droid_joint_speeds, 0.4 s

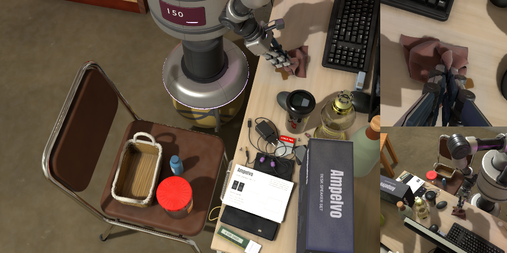R joints -48 71 137 150 59 -23, 172 324 781, -4 60 -80, 100 7 0, 4. Torso joints 128. Camera 1095 390 2167, -40 -19 -90, -27 96 -8

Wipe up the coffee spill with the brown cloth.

[0.20, -0.06, -0.15, -0.21, -0.22, 0.06, 1.00, 0.000]
